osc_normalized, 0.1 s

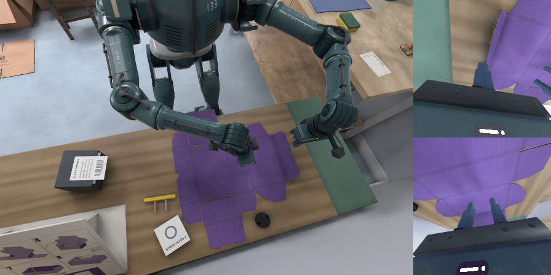R 534 110 836, 2 43 -90, -100 5 0, 35. L 546 283 864, 0 0 -100, -6 -100 0, 0. Base. Camera 684 -130 1463, -35 17 -92, 25 97 8

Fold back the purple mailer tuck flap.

[0.015, -0.034, 0.029, -0.020, -0.034, 0.055, 0.37, -0.001, -0.007, 0.000, 0.000, 0.000, 0.000, 1.00, 0.000, 0.000, 0.000]
